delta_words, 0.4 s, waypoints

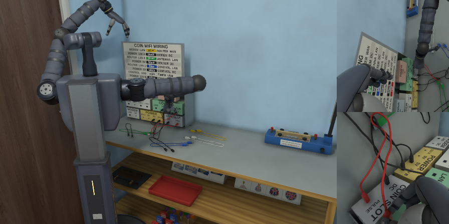R 21 701 1862, 61 64 47, -79 42 45, 1, tips 17 35 124, 16 57 126, 6 45 63, -10 43 56, -22 42 51. L -313 149 1768, -17 97 15, -98 -15 -15, 96, tips 15 12 123, 21 -106 124, 4 -106 125, -13 -107 122, -28 -104 102. Base. Camera 1599, -1 35 94, 100 3 0

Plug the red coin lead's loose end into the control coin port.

R right 4 away 12 close 1t501511496i502487495m500500501r501500500l501499500 L right 0 tipaway 0t500500500i500500500m500500500 B500500500
